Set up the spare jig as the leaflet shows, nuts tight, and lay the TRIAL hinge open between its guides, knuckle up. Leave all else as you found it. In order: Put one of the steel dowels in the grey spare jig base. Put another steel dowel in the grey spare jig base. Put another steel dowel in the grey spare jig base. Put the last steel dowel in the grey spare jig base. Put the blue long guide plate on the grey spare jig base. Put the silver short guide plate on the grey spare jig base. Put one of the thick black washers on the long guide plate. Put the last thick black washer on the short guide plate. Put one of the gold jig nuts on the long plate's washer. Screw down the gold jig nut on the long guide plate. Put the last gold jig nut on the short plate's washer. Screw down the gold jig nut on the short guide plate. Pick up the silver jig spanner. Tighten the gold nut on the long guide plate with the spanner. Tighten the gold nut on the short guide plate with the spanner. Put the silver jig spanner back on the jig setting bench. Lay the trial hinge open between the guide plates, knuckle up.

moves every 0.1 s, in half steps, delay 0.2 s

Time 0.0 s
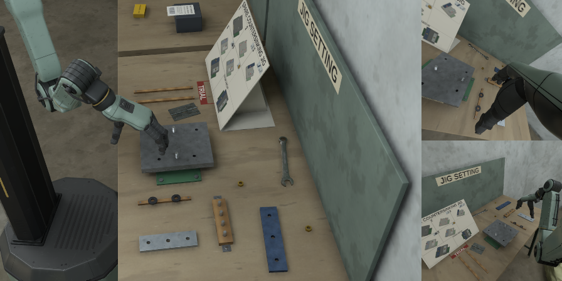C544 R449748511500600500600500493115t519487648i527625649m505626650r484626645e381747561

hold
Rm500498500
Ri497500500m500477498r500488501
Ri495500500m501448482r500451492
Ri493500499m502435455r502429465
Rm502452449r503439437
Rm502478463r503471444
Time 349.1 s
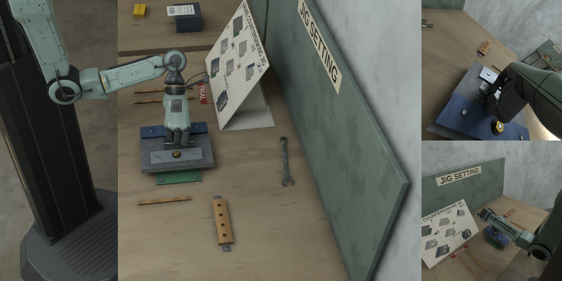C544 R476789549498600497504497400000t522544629i525566631m508554576r486552567e388740563

Rt500494500i498511500m500499506r500498506
Ri498511501m500500507
Rt500498500m500500507r500499506
Ri500501500m500500507r500499506
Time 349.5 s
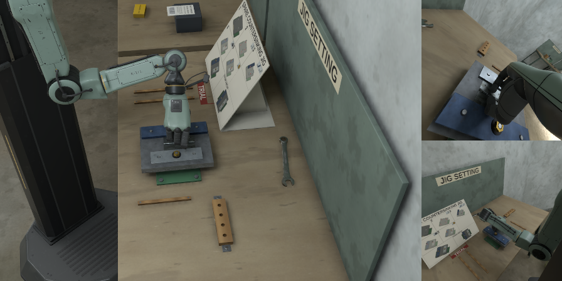C544 R476789549498600497504497400004t522539629i524573630m508554578r487551569e388740563

Rt501499500m500499506r500499506
Rm500499505r500499505
Ri500499500
Ri500498501
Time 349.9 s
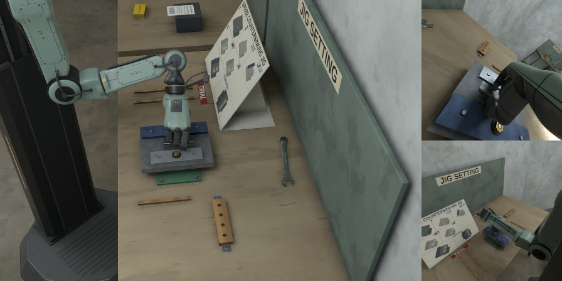C544 R476789549498600497504497400008t522538629i523577630m508553587r487549577e388740563

hold
hold
R500490500i500499500
R500474500t500498501i499500500
R496464498501498502500t500498500i500501499
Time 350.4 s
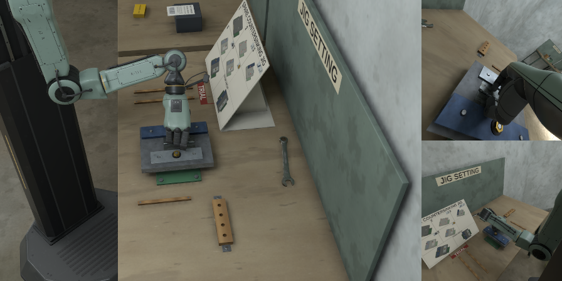C544 R476789549498600497504497400007t522537628i524576631m508552589r487549580e388740563

R490460498501494502500t499500500
R485462497502490499500t500497500i500504500
R482466497502486499500t500498500i500501500
R481468495502484499500t500496500i499504500
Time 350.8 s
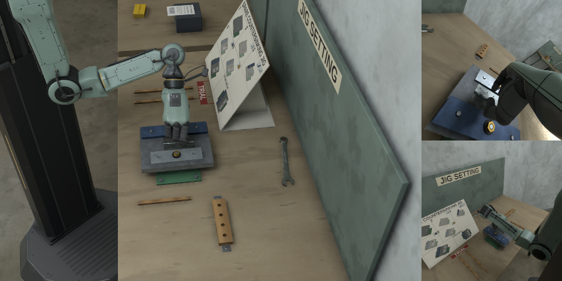C544 R474780549498600498507498400009t522536629i524576630m508552590r487549580e386740562

R481468495502484499500i499502500
R480468498500484500500t500497500i499504500
R480468498501484502500t500497500
R479466497503484500500t500497500i500503500
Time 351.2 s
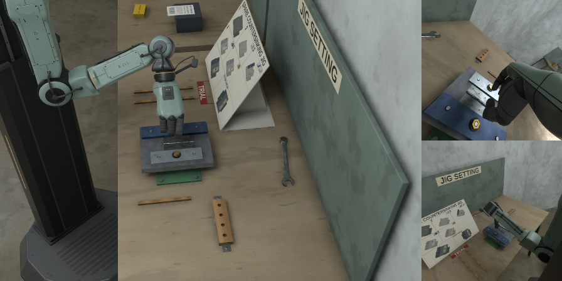C544 R470773548499600499520499402015t522532629i523580630m508552590r487549580e379740561

R479468497502484499500t500496500
R482468497502484499500i500503500
R482470497502486499500t500495500i499506500
R487480497500490500500t499494502i498507502
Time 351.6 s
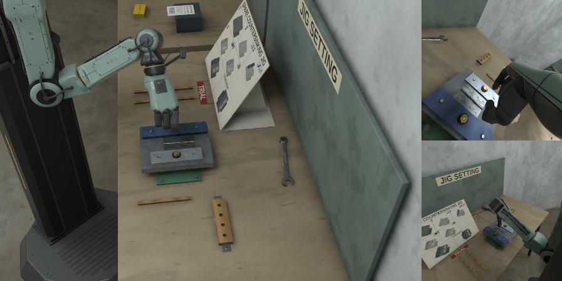C544 R466766548499600500532500405020t522528629i523583631m508552590r487549580e373740559

hold
R500498500
Ri500501500
hold
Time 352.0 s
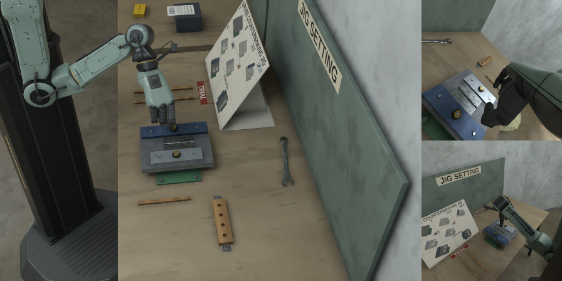C544 R463762547499600500538500407029t521523630i521590632m508552590r487549580e371740559

hold
hold
hold
hold
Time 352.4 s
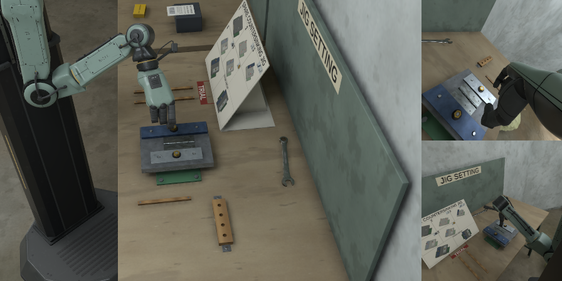C544 R463762547499600500538500407030t521522631i521591632m508552590r487549580e371740559

hold
hold
hold
hold
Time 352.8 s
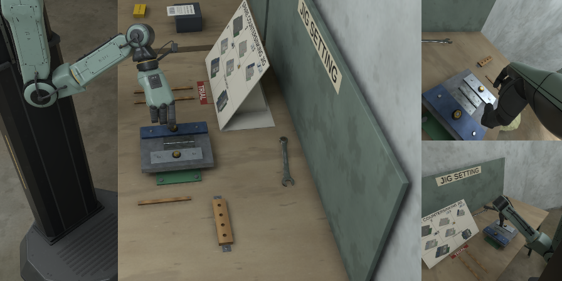C544 R463762547499600500538500407030t521522631i521591632m508552590r487549580e371740559

done
